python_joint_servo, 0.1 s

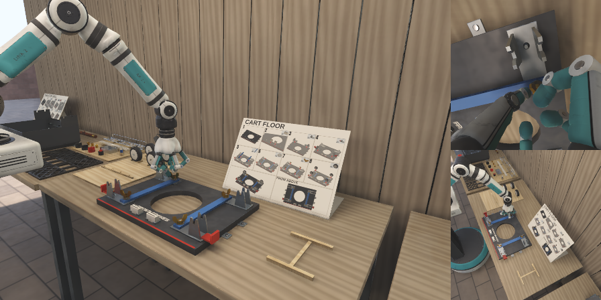R joints 22 40 102 0 38 48, 557 -205 63, 0 0 -100, 34 -94 0, 20, tips 0 0 146, 26 -8 108, 16 22 109, -16 22 108, -26 -8 109. Torso joints 693. Base. Camera -150 -1007 464, 77 57 -28, 60 -80 1
arm.servo_j([0.391, 0.691, 1.781, -0.001, 0.669, 0.835])
arm.gripper.move(0.020)
arm.move_thumb(0.000, 0.000, 0.146)
arm.move_index(0.026, -0.008, 0.108)
arm.move_middle(0.016, 0.022, 0.109)
arm.move_ring(-0.016, 0.022, 0.108)
arm.move_little(-0.026, -0.008, 0.109)
torso.move(0.693)
base.move(0.000, 0.000, 0.000)

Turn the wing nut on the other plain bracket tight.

arm.servo_j([0.367, 0.714, 1.745, -0.001, 0.679, 0.860])
arm.gripper.move(0.021)
arm.move_thumb(0.000, 0.001, 0.146)
arm.move_index(0.026, -0.009, 0.108)
arm.move_middle(0.016, 0.022, 0.108)
arm.move_little(-0.025, -0.008, 0.109)
